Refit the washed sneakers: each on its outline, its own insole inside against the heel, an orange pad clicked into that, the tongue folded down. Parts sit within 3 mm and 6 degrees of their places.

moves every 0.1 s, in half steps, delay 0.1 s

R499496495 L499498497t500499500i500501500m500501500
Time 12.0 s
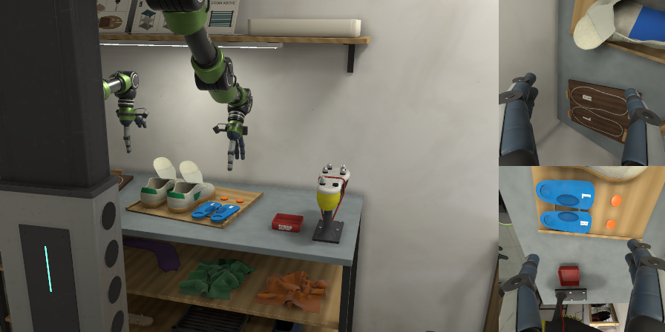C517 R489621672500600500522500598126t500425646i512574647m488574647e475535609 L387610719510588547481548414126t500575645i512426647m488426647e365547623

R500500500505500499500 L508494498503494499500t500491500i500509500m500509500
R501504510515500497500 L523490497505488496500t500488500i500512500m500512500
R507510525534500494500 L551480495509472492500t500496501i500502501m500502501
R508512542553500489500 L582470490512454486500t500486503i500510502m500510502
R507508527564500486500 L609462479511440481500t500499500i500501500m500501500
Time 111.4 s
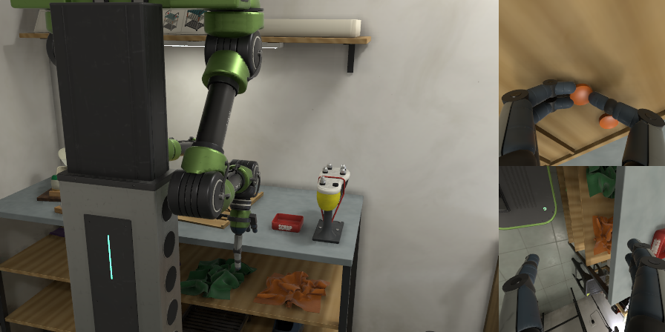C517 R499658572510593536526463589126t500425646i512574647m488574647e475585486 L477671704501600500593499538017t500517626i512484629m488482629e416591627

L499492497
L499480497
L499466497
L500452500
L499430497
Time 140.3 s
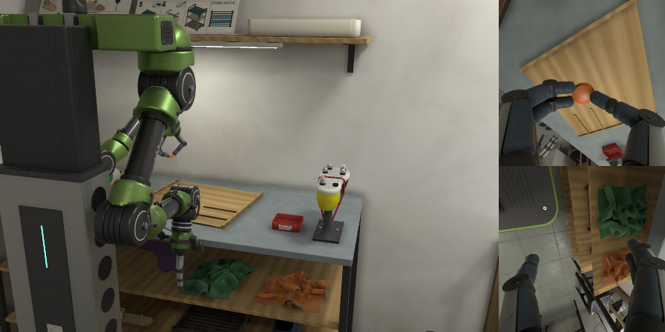C517 R456681585510593536526463589126t500425646i512574647m488574647e431608499 L419629714498600497582503558020t500519628i512483630m488482630e370615639

L360498514494470506500
L360500514495470504500
L360498514495470504500
L360498514495468504500
L361500513494468506500
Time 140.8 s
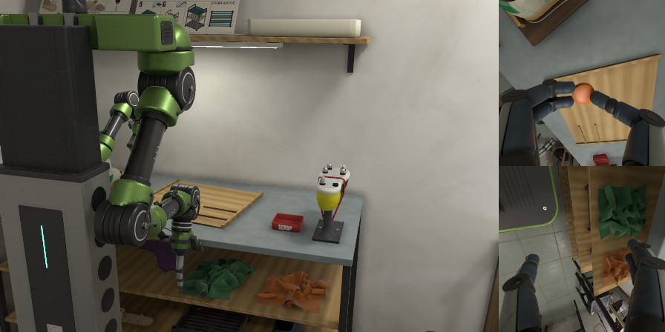C517 R456681585510593536526463589126t500425646i512574647m488574647e431608499 L391628717497600492567508574020t500519628i512483630m488482630e358618639

L361498513494468506500
L363498514494470506500
L362498515495470504500
L360498514495470504500
L360498514495468504500
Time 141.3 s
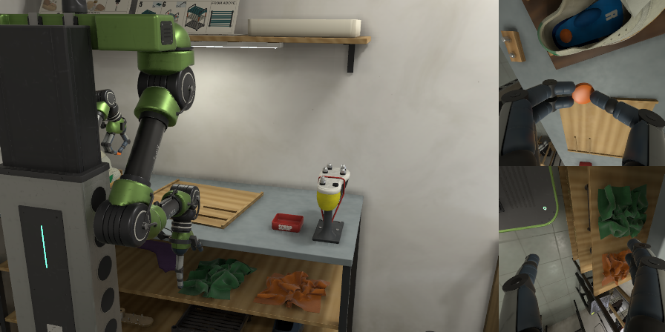C517 R456681585510593536526463589126t500425646i512574647m488574647e431608499 L363629720496599488549513586020t500519628i512483630m488482630e348619641

L361498513495468504500
L361498513495470504500
L361500513495470504500
L361500513494470506500
L363506514494468506500
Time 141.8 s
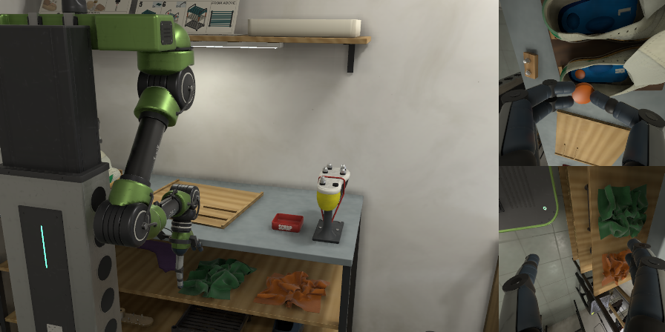C517 R455681585510593536526463589126t500425646i512574647m488574647e431608499 L335629724497599483529517594020t500519628i512483630m488482630e338617644

L377528513495472504500
L397550510498476503500
L431566504
L463564500
L486546496
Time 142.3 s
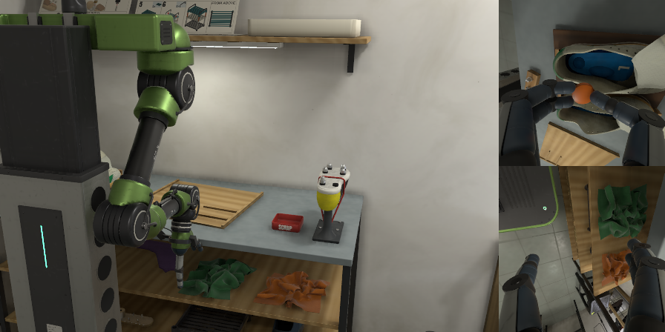C517 R455681585510593536525463589126t500425646i512574647m488574647e431608499 L313634726499598479512521597020t500519628i512483630m488482630e329615645

hold
hold
hold
hold
L501498498
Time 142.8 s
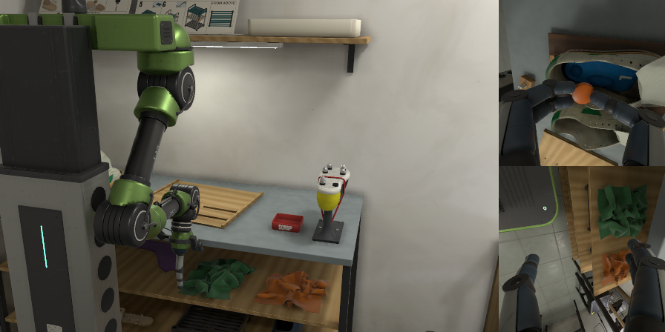C517 R455681585510593536525463589126t500425646i512574647m488574647e431608499 L309641726498598480510520597020t500519628i512483630m488482630e329616643

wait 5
L502496497
hold
hold
L501498498
hold
L501498498
L500508496497500501500
L501526494493498500500
L501550491487498502500
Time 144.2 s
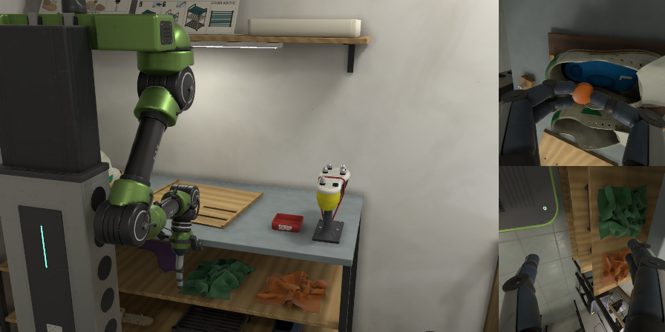C517 R455681585510593536525463589126t500425646i512574647m488574647e431608499 L310642726498598480510521597020t500519628i512483630m488482630e329616643

L499570490485498503500
L498576487485500503500
L498570487488500500500
L500558488493500500500
L500548488
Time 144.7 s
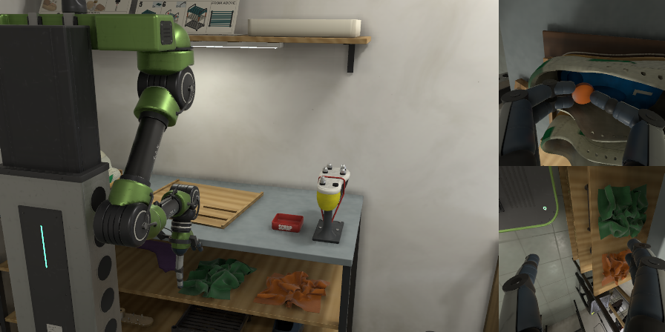C517 R455681585510593536525463589126t500425646i512574647m488574647e431608499 L309656724497595470509531595020t500519628i512483630m488482630e330616643

L501536491
hold
Lt500492496i500506497m500507497
Lt500501500i500501500m500501500
Lt500502500i500498500m500499500
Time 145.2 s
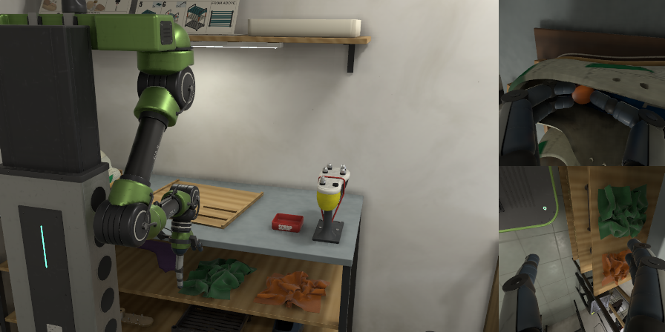C517 R455681585510593536525463589126t500425646i512574647m488574647e431608499 L309662723497595469508532594020t500519628i512483630m488482630e330617642

Lt500503500i500497500m500497500
Lt500504500i500495500m500495500
Li500495500m500495500
Lm500496500
Lt500502501i500497501
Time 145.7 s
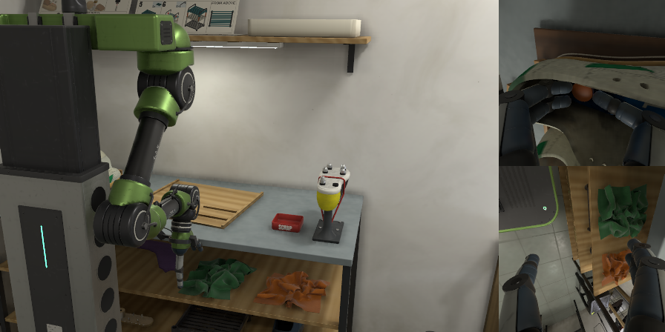C517 R455681585510593536525463589126t500425646i512574647m488574647e431608499 L309662723497595469508532595028t500523628i512479630m488478630e330617642

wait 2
L501490503496500500500
L503482506487500502500
L505478515476500502500
L505482519468500503500
L504486516476500502500
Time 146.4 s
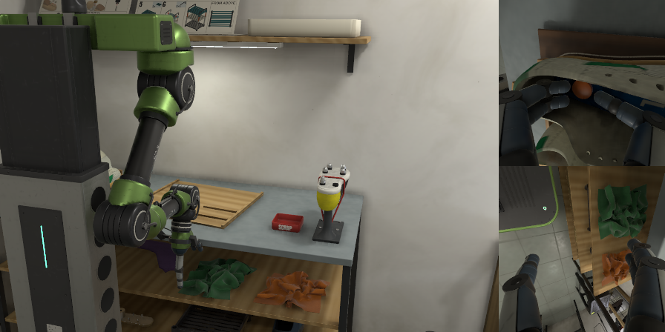C517 R455681585510593536525463589126t500425646i512574647m488574647e431608499 L309660724496593463508537592032t500525629i512477631m488476630e330614646

L502492508486500501500
hold
Lt500496500i500504500m500504500
Lt500488500i500512500m500512500
hold
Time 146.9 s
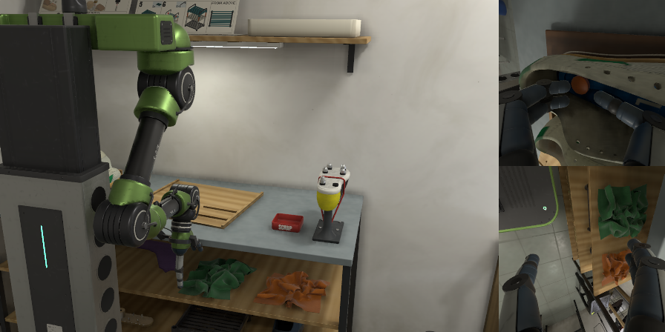C517 R455681585510593536525463589126t500425646i512574647m488574647e431608498 L310658726496588453508547588031t500524629i512477631m488477630e329608653

Lt500496498i500503499m500503499
Lt500498500i500503500m500502500
Lt500496498i500503498m500503498
Lt500489495i500509497m500509497
Lt500499500i500501500m500501500
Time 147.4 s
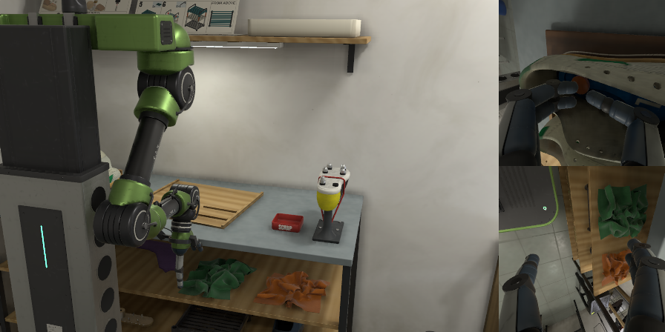C517 R455681585510593536525463589126t500425646i512574647m488574647e431608499 L310658726496588453508547588009t500513628i512488630m488487630e329608653

Lt500495498i500505499m500504499
Lt500504504i500497502m500498502
L501500498
L501508498
L501516498i500499501
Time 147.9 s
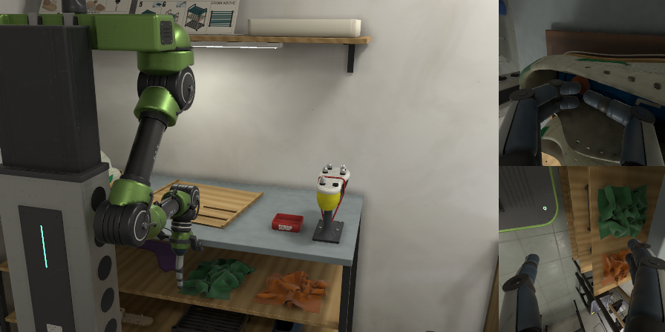C517 R455681585510593536525463589126t500425646i512574647m488574647e431608498 L310658726496588453508547588005t500511629i512489630m488489630e329608653

L501518494
L500514488
L499508481
L499504478
L500502477
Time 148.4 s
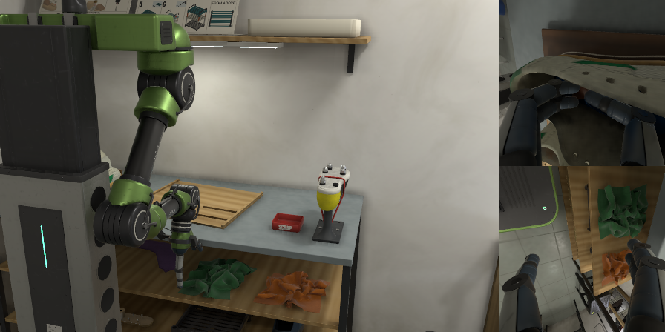C517 R455681585510593536525463589126t500425646i512574647m488574647e431608499 L310662725496588453508547588007t500512630i512489631m488489630e329610652

L499500478
L500500477
L499498478
hold
L499498490
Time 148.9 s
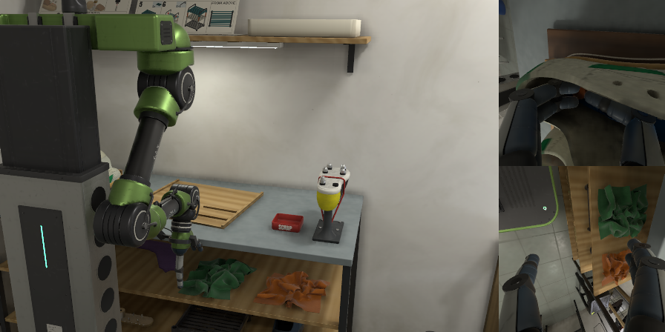C517 R455681585510593536525463589126t500425646i512574647m488574647e431608499 L309662721496588453508547588007t500512630i512489631m488489630e330613648

hold
L501496498
L502490501
L501482503t500496500i500504500m500504500
L501484503t500495500i500505500m500505500
